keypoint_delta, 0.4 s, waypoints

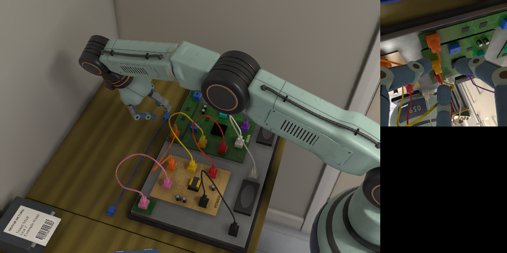R -82 944 863, 53 85 8, 70 -49 52, 32, tips 0 -24 147, 21 12 146, -21 12 146. Base. Camera 1907, 0 76 65, 100 0 0

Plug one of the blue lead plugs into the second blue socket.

R499497500519491497487497538t500500500i501500500m500500500 B500500500
